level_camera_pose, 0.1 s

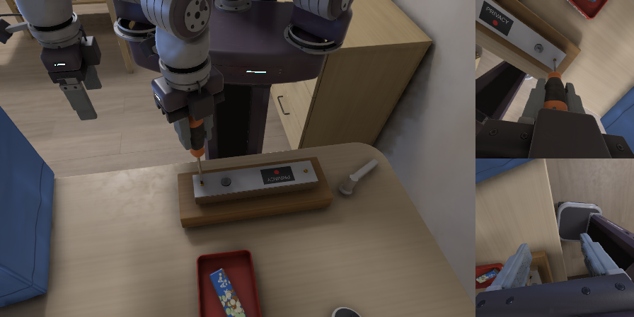R -270 386 443, 0 100 1, -17 -1 99, 75. L -65 393 357, 1 100 -1, -83 0 -56, 30. Base. Camera 621, 2 79 62, 100 -2 0
R432597361500600501483499599075 L484598339501600499417500444030 B500500500

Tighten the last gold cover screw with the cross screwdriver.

L484599339501600500400501493021
